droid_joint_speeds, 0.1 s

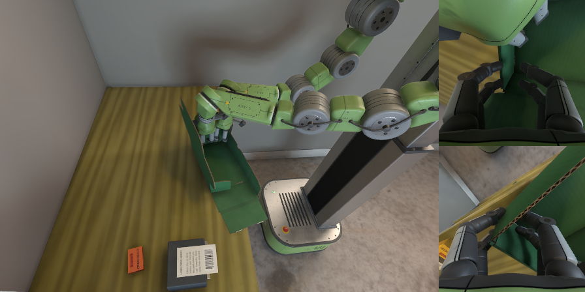R joints -7 9 26 66 136 126 82, 536 -137 814, 0 0 -100, 48 88 0, 2, tips 20 -16 143, 18 1 139, -18 13 144, -18 -14 143. L joints -23 42 20 27 43 -96 -25, 633 -99 873, 6 -28 -96, -24 93 -29, 27, tips 18 20 147, 18 -23 146, -18 -23 146, -18 20 147. Torso joints 737. Base. Camera 679 528 1546, -13 -64 -76, -99 12 7

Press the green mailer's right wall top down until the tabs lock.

[0.00, 0.02, -0.03, -0.01, 0.03, -0.04, 0.03, 1.00, 0.000, 0.000, 0.000, 0.000, 0.000, 0.000, 0.000, 0.000, 0.000, 0.000, 0.000, 0.000, 0.01, -0.02, -0.04, 0.01, -0.02, 0.06, -0.05, 0.90, 0.000, 0.000, 0.000, 0.000, 0.013, 0.000, 0.000, 0.000, 0.000, 0.000, 0.000, 0.000, -0.001, 0.000, 0.000, 0.00]
